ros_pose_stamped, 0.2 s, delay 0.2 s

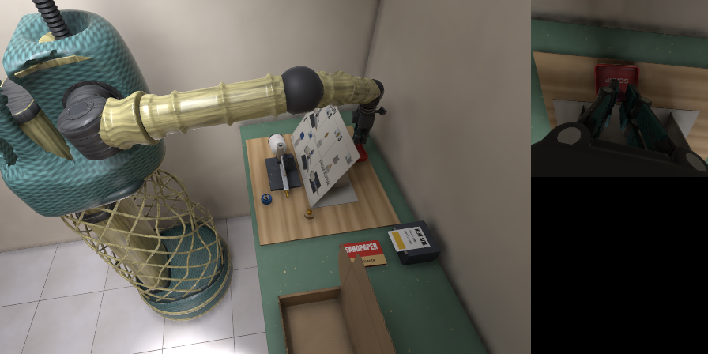R 949 -133 115, -1 0 -100, -37 -93 0, 14. Base. Camera 319 -926 1014, 16 63 -76, 95 -32 -6
pose: {position: {x: 0.9493, y: -0.1335, z: 0.1153}, orientation: {x: 0.982, y: -0.190, z: -0.003, w: 0.002}}
gripper: {position: 0.0135}
base: {forward: 0.0000, left: 0.0000, turn_left: 0.000}

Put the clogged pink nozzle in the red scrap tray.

pose: {position: {x: 0.9509, y: -0.1283, z: 0.0511}, orientation: {x: 0.986, y: -0.165, z: 0.002, w: 0.000}}
gripper: {position: 0.0003}
base: {forward: -0.0001, left: 0.0000, turn_left: 0.000}
